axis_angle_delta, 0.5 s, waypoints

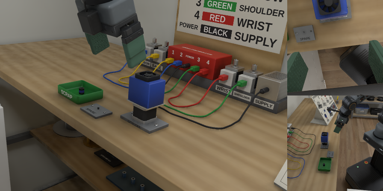R 503 -81 1054, 31 -20 -93, -57 -82 -1, 94. Camera -60 -227 1193, 92 15 -36, 18 -98 7

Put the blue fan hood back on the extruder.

done
